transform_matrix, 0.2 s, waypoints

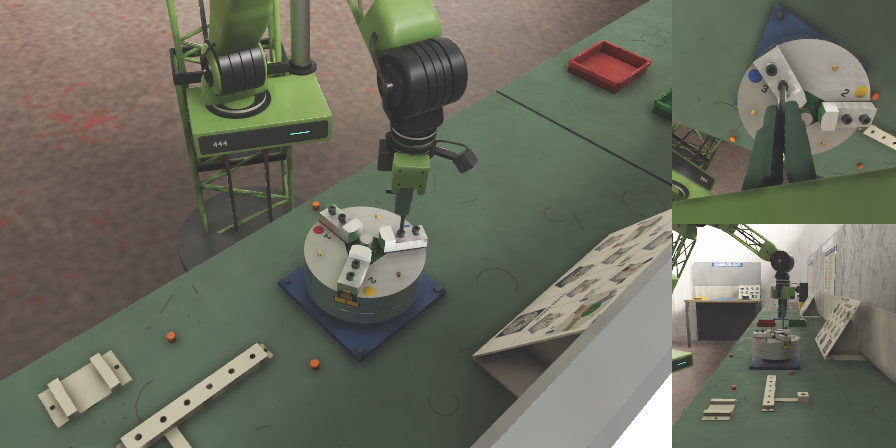R 783 178 186, 0 0 -100, 95 -33 0, 5. Base. Camera 1393 -103 838, -67 19 -72, 25 97 2
matrix: 0.326 0.945 -0.001 0.783 0.945 -0.326 0.001 0.178 0.000 -0.001 -1.000 0.186; gripper: 0.005
base: 0.000 0.000 0.000

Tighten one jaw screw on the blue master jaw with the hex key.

matrix: 0.637 0.771 0.000 0.782 0.771 -0.637 0.001 0.179 0.000 -0.001 -1.000 0.186; gripper: 0.000
